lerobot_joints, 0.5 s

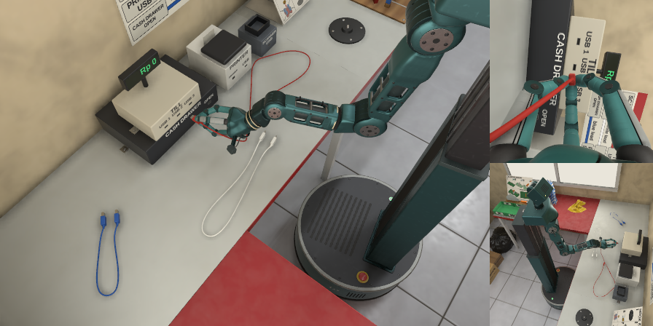R joints -18 3 98 14 -55 14, 588 178 912, 97 23 -12, 20 -36 91, 3, tips 0 -10 152, 12 7 153, -5 3 150. Torso joints 695. Base. Camera 104 759 1918, 25 -43 -87, -89 -46 -3
{"j1.pos": -18.4, "j2.pos": 2.7, "j3.pos": 97.8, "j4.pos": 13.8, "j5.pos": -54.8, "j6.pos": 14.1, "grip.pos": 2, "thumb_x.pos": 0.0, "thumb_y.pos": -10.5, "thumb_z.pos": 152.4, "index_x.pos": 11.5, "index_y.pos": 6.6, "index_z.pos": 152.5, "middle_x.pos": -4.7, "middle_y.pos": 2.7, "middle_z.pos": 150.2, "t1.pos": 695.3, "forward.pos": 0.0, "left.pos": 0.0, "turn_left.pos": 0.0}

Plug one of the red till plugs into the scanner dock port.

{"j1.pos": -22.3, "j2.pos": 8.6, "j3.pos": 83.8, "j4.pos": 21.4, "j5.pos": -39.3, "j6.pos": 10.9, "grip.pos": 4, "thumb_x.pos": 0.5, "thumb_y.pos": 8.1, "thumb_z.pos": 141.9, "index_x.pos": -10.5, "index_y.pos": -6.4, "index_z.pos": 137.5, "middle_x.pos": 12.4, "middle_y.pos": -7.3, "middle_z.pos": 138.2, "t1.pos": 695.3, "forward.pos": -0.1, "left.pos": 0.0, "turn_left.pos": 0.0}
